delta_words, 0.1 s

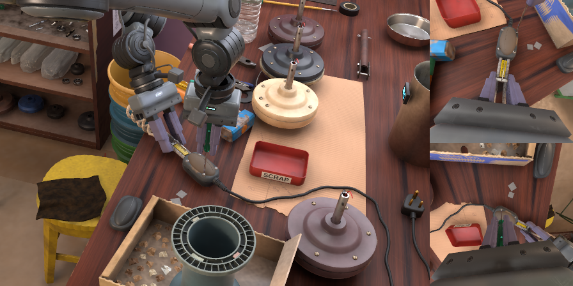R 48 674 751, 0 100 0, -99 0 12, 13. L -18 761 847, 44 77 -47, -73 1 -68, 25. Camera 782, 6 66 75, 100 -9 0

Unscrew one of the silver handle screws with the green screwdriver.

R left 1 down 3 ccw 27 close 12 L right 0 tipaway 0 close 25
